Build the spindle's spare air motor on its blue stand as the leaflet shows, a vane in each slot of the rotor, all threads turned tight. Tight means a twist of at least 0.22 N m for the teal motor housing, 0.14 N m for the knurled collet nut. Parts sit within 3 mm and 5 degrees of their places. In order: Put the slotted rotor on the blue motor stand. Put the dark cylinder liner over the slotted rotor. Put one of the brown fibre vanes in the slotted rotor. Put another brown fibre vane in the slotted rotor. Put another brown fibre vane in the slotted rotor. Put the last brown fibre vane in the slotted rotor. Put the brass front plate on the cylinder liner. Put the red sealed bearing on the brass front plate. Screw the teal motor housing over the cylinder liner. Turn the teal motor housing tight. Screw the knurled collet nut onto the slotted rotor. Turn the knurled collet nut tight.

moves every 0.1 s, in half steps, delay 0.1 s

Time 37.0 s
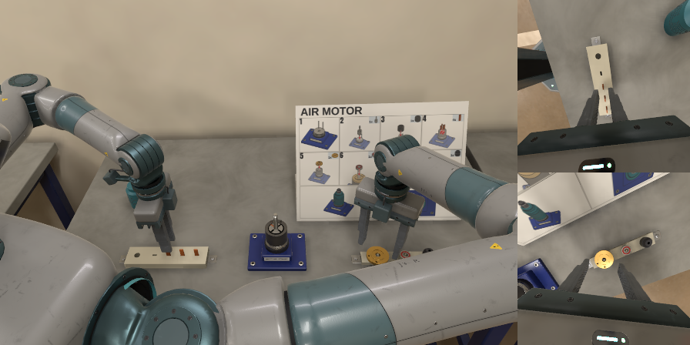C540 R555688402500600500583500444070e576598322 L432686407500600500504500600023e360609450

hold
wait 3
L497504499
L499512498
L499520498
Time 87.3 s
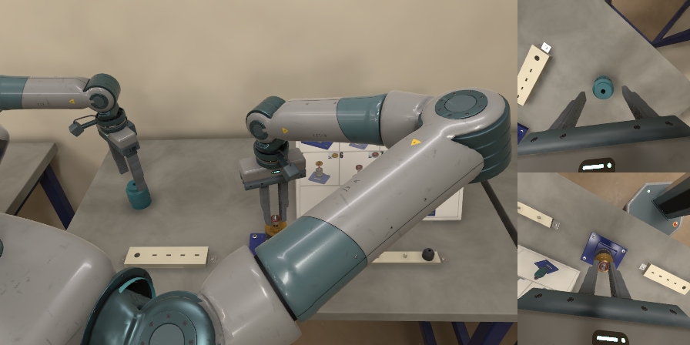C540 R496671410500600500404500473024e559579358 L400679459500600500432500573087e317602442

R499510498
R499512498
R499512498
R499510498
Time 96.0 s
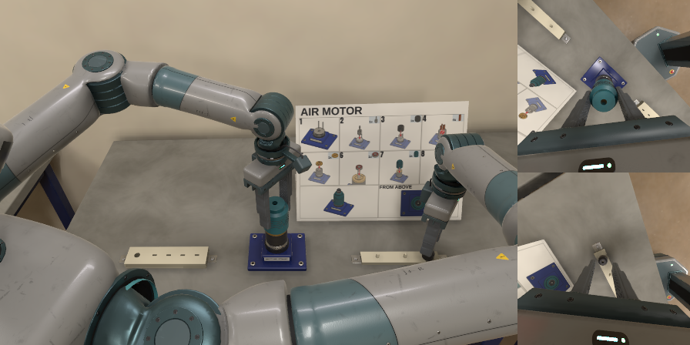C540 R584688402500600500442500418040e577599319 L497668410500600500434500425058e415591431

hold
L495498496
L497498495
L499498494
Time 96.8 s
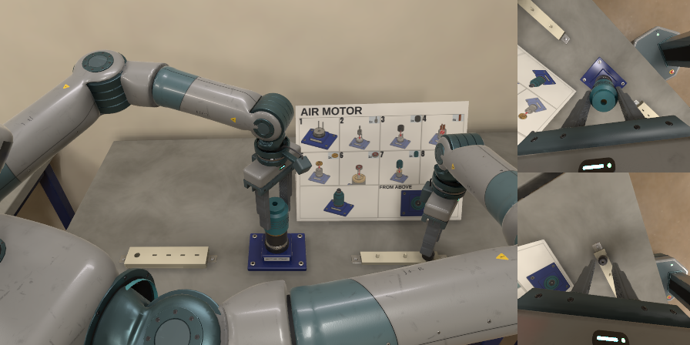C540 R584688402500600500442500418040e577599319 L497669410500600500434500425058e415591431

hold
L496498500
hold
hold
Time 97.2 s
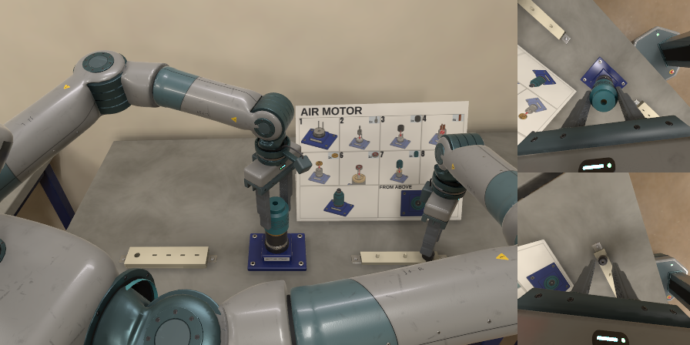C540 R584688402500600500442500418040e577599319 L497669410500600500434500425058e415591431

L496500498
L496504498
L496508498
L498510497
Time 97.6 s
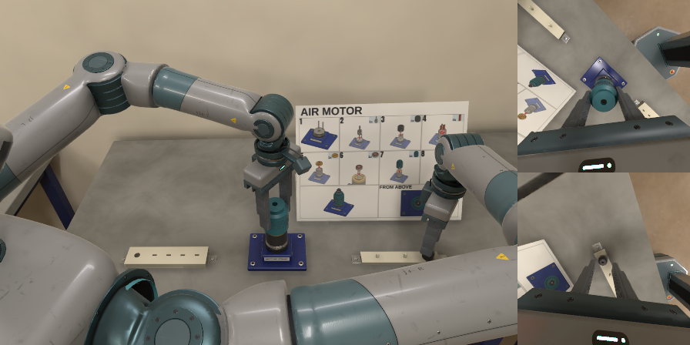C540 R584688402500600500442500418040e577599319 L497670410500600500434500425058e415591431

L498510497
L497510499
L497510499
L497510499
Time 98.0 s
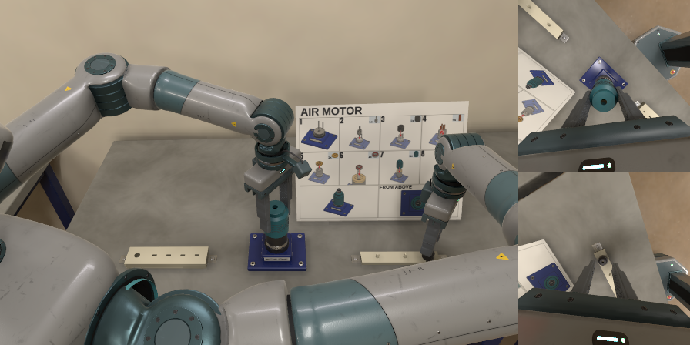C540 R584688402500600500442500418040e577599319 L497672410500600500434500425058e415592432

L497510499
L496510498
L496510498
L496510498
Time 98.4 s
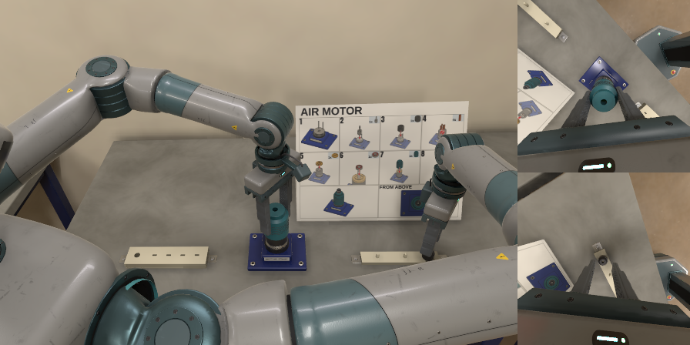C540 R584688402500600500442500418040e577599319 L497674410500600500434500425058e415594432

L497510499
L497512499
L497512499
L499510498
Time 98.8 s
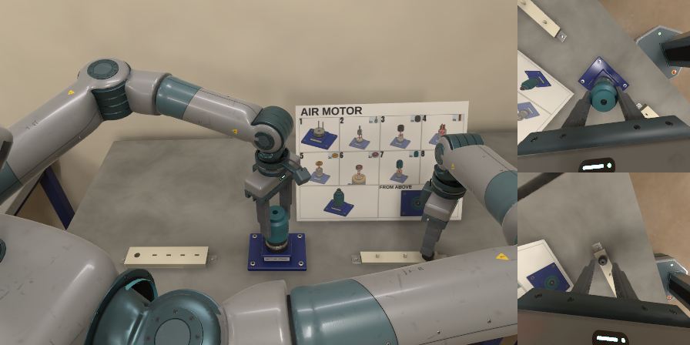C540 R584688402500600500442500418040e577599319 L497676410500600500434500425058e415595432

L499510498
L498510497
L496510498
L496510498
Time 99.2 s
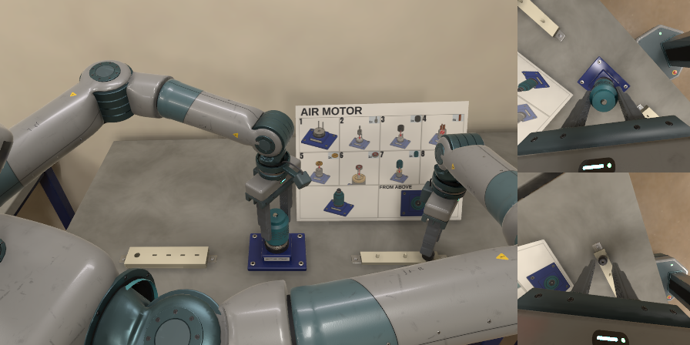C540 R584688402500600500442500418040e577599319 L497678410500600500434500425058e416596432

L497510499
L497510499
L497508499
hold
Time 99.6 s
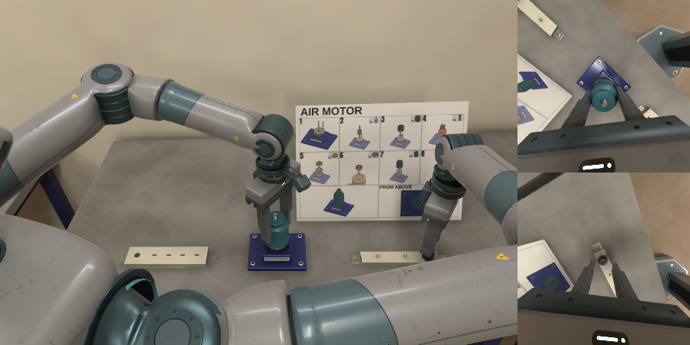C540 R584688402500600500442500418040e577599319 L497680410500600500434500425058e416598432

hold
L497500499500548500500
L497498499500596500500
L497498499500634500500
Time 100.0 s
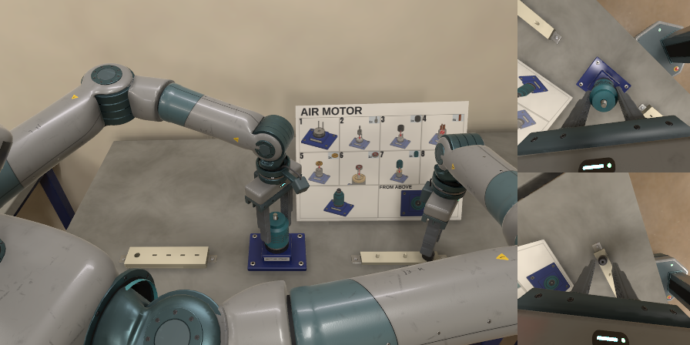C540 R584688402500600500442500418040e577599319 L497681410500600500420500440058e416598432

L497498499500646500500
L497498499500650500500
L497498499500652500500
L497498499500652500500
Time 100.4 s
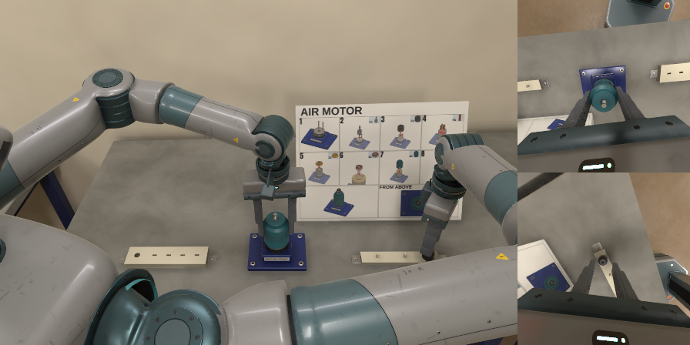C540 R584688402500600500442500418040e577599319 L497681410500600500405500530058e415601432

L497498499500652500500
L497498499500652500500
L497498499500652500500
L497498499500652500500
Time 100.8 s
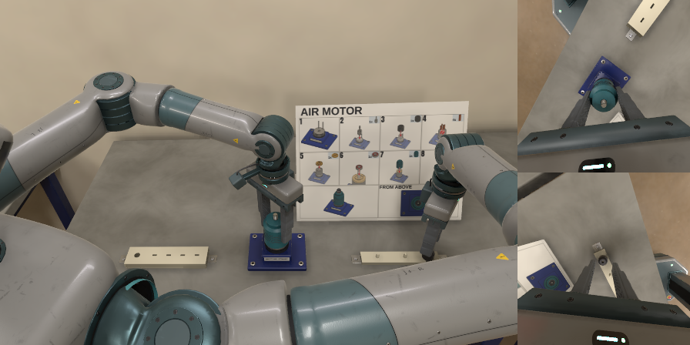C540 R584688402500600500442500418040e577599319 L497681410500600500451500587058e415603433

L497498499500652500500
L497498499502652499500
L497498499502652499500
L497498499502652499500
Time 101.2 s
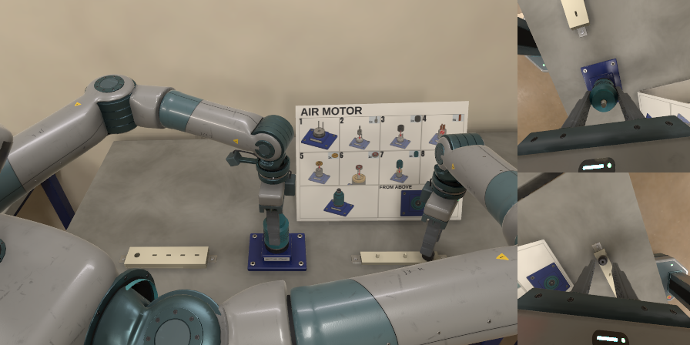C540 R584688402500600500442500418040e577599319 L497681410500600500535500594058e415604433

L497498499502652499500
L497498499502652499500
L497498499502652499500
L497498499502652499500
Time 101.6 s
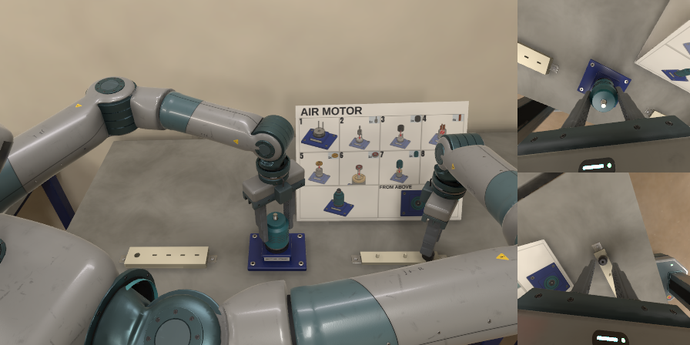C540 R584688402500600500442500418040e577599319 L497681410500600500594500535058e415606433

L497498499502652499500
L497498499502652499500
L497498499502652499500
L497498499502652499500
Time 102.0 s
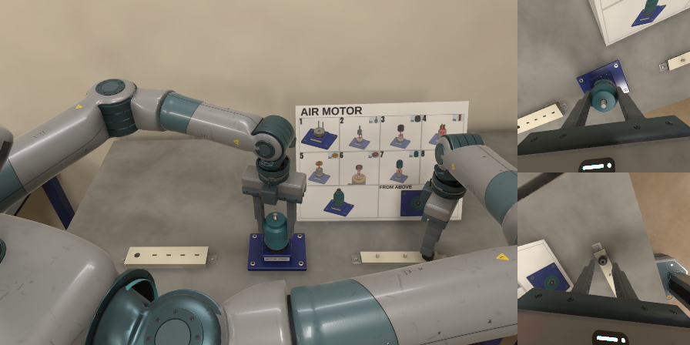C540 R584688402500600500442500418040e577599319 L497681410500600500587500451058e415606433

L497498499502652499500
L497498499502652499500
L497498499502644499500
L497498499502606499500
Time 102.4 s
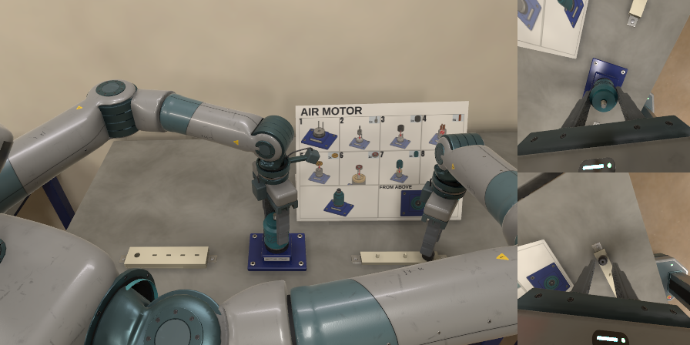C540 R584688402500600500442500418040e577599319 L497681410500600500512500401058e415607433

hold
hold
hold
hold
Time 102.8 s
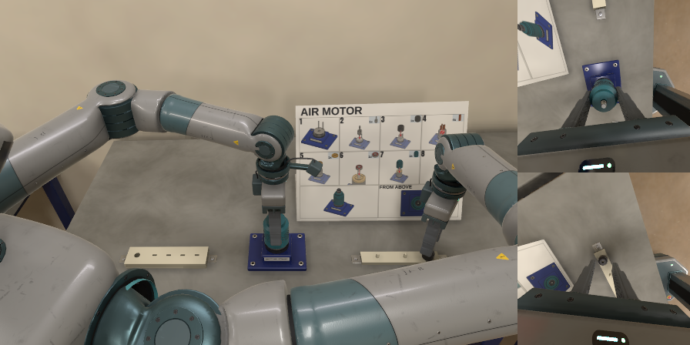C540 R584688402500600500442500418040e577599319 L497681410500600500495500400058e415607433

hold
L497500499500500500513
hold
hold
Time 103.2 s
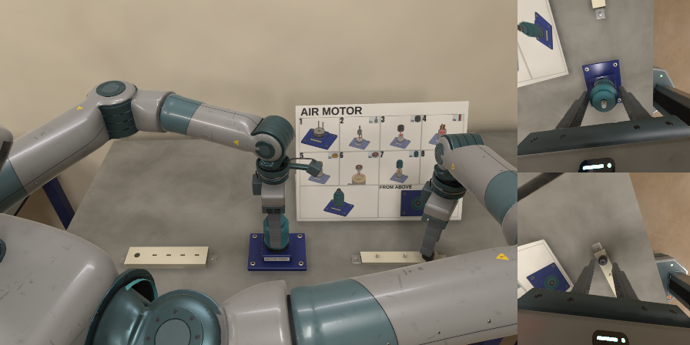C540 R584688402500600500442500418040e577599319 L497681410500600500495500400071e415607433

hold
L497498499502476499500
L497498499502430499500
L497496499502388499500
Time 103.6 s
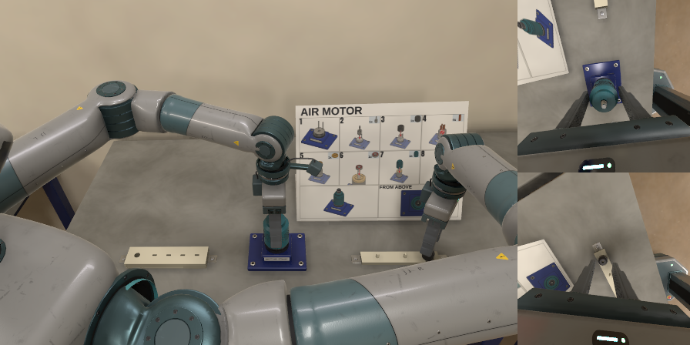C540 R584688402500600500442500418040e577599319 L497681410500600500508500400071e415607433

L497496499499364498500
L499498498499354498500
L497498499499352498500
L496498498500350500500
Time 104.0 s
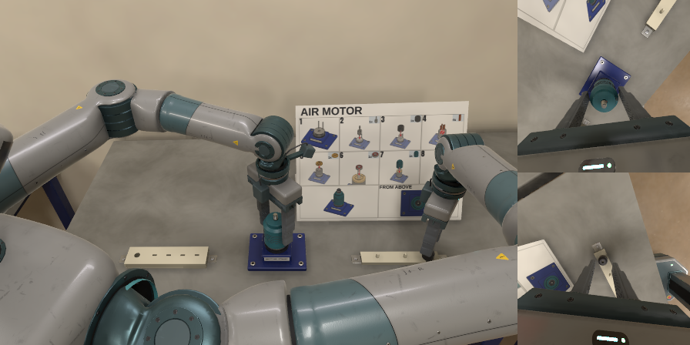C540 R584688402500600500442500418040e577599319 L497681410500600500577500436071e415607433

L496498498500350500500
L498498497500350500500
L499498498499350498500
L499498498499352498500
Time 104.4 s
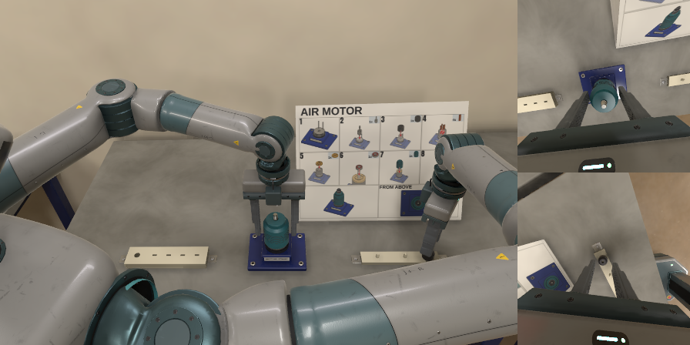C540 R584688402500600500442500418040e577599319 L497681410500600500599500516071e415606433

L497498499499352498500
L497498499500352500500
L497498499502350499500e507490496
L496498498502350499500
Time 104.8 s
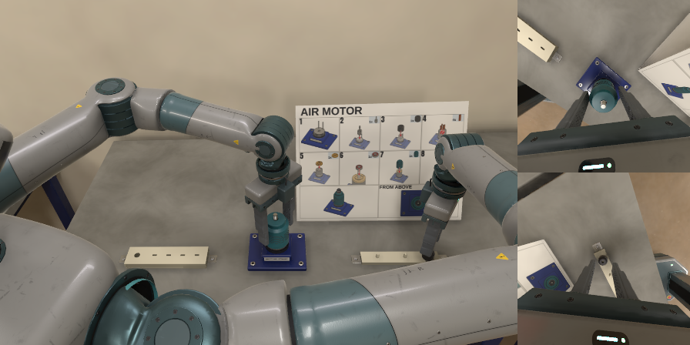C540 R584687402500600500442500418040e577599319 L497681410500600500554500584071e415605433

L496498498502350499500
L496498498499350498500
L497498499499350498500
L497496499499350498500
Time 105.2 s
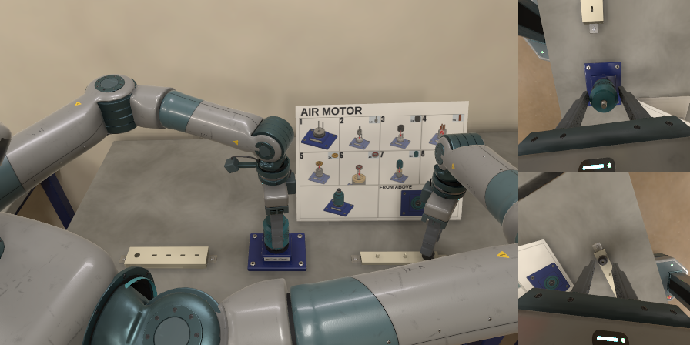C540 R584688402500600500442500418040e577599319 L497681410500600500462500592071e415604433

L497498499500352500500
L497496499500352500500
L497498499500352500500e504484495
L497498499500372500500
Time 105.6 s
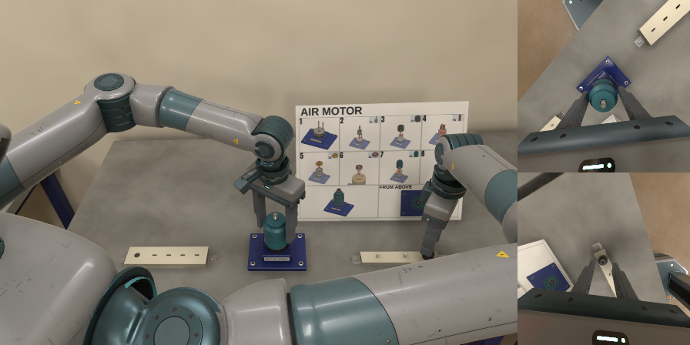C540 R584688402500600500442500418040e577599319 L497681410500600500406500533071e415602433

L497498499500412500500
L498496497500452500460
L498498497500480500460
L496498498500492500460
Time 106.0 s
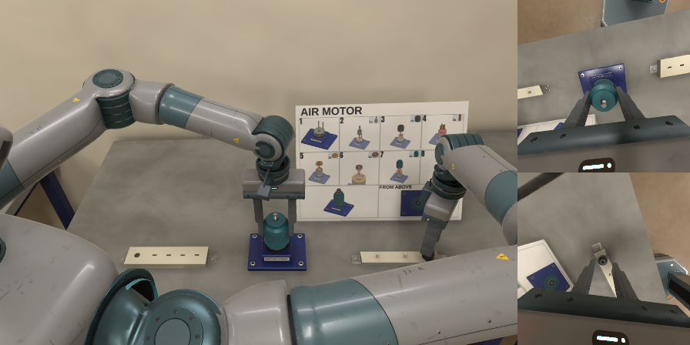C540 R584688402500600500442500418040e577599319 L497681410500600500400500505058e415600432

L496498498500498500490
L496498498500526500490
L496498498500572500490
L496498498500614500500
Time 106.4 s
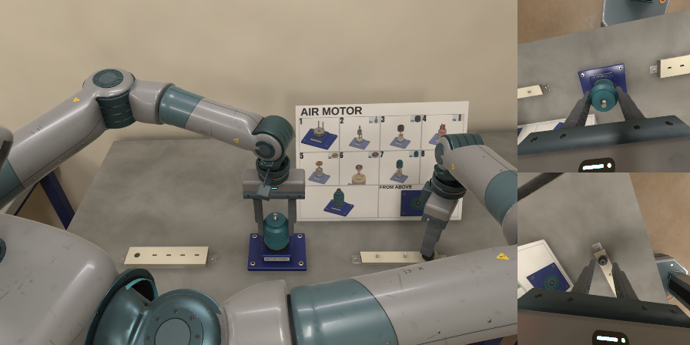C540 R584688402500600500442500418040e577599319 L497681410500600500403500525058e415601433

L496498498500638500500
L496498498500648500500
L496498498500650500500
L496498498500650500500
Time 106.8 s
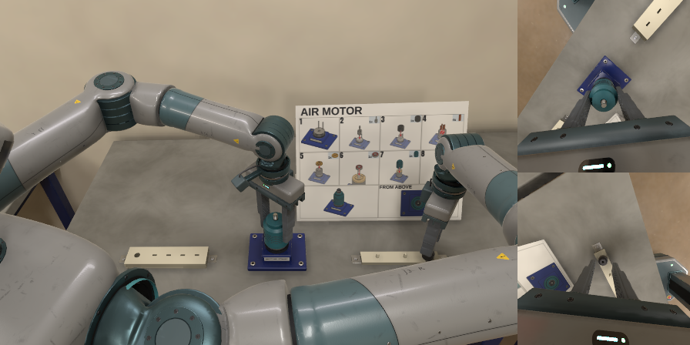C540 R584688402500600500442500418040e577599319 L497681410500600500443500582058e415603433

L495498499500652500500
L495498499500652500500
L495498499502652499500
L496498500502652499500
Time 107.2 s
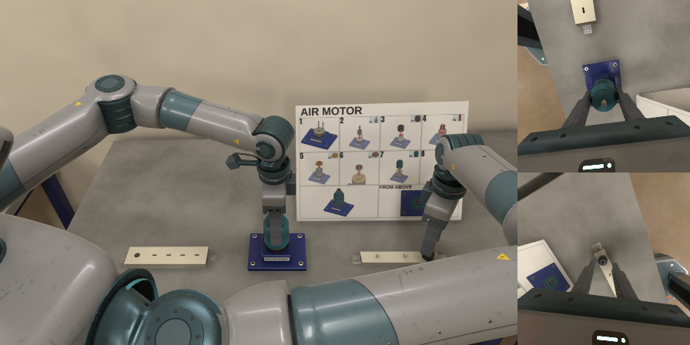C540 R584688402500600500442500418040e577599319 L497681409500600500525500597058e415604433

L496498500502652499500
L496498500502652499500
L496498500502652499500
L496498500502652499500
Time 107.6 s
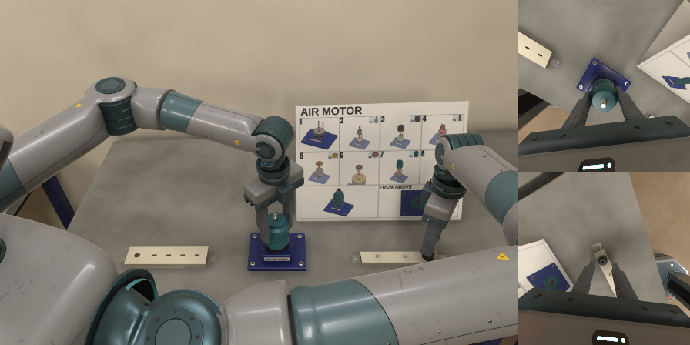C540 R584688402500600500442500418040e577599319 L497681409500600500589500545058e415605433

L497498502502652499500
L497498502502650499500
L497498502502650499500
L497498502502650499500
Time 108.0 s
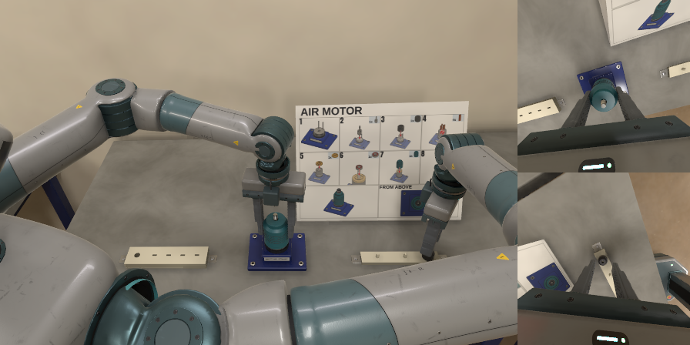C540 R584687402500600500442500418040e577599319 L497681409500600500592500462058e415606433

L498498501500650500500
L498498501500650500500
L498498501500650500500
L498498501500626500500
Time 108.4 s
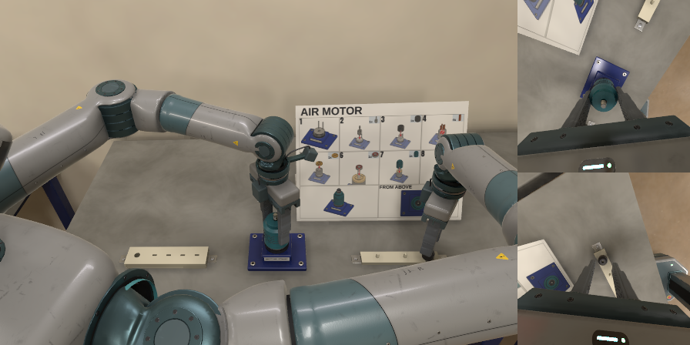C540 R584687402500600500442500418040e577599319 L497681410500600500522500402058e415607433

L498498501500580500500
hold
hold
hold
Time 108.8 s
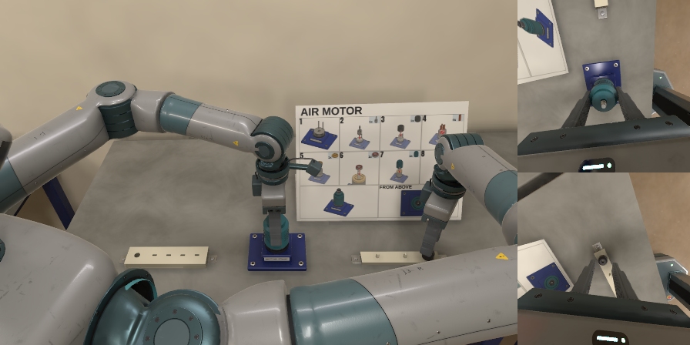C540 R584687402500600500442500418040e577599319 L497681410500600500497500400058e415607433

hold
L497498499500500500513
hold
hold
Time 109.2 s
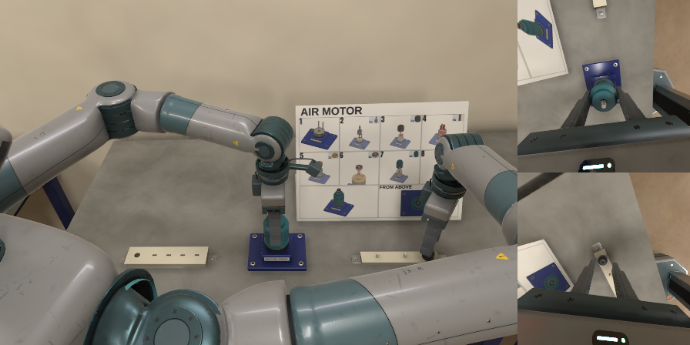C540 R584688402500600500442500418040e577599319 L497681410500600500497500400071e415607433

L499498498
L499498498502492499500
L497498499502452499500
L497498499500408500500
L497498499499374498500
